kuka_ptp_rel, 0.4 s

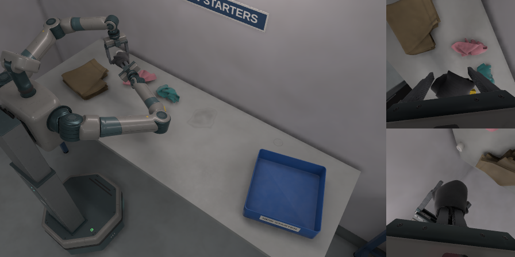R joints 70 37 -82 106 105 0 118, 672 69 320, 38 93 0, -81 33 -49, 10. L joints 100 21 -89 79 98 -96 126, 683 96 300, -1 0 -100, 93 -38 0, 107. Torso joints 756. Base. Camera -326 -1199 1565, 51 36 -78, 59 -81 2

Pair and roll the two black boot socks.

L: PTP_REL {A1 -0.01, A2 -0.09, A3 0.00, A4 -0.27, A5 0.10, A6 -0.18, A7 -0.16}
L: GRIP(114.7)
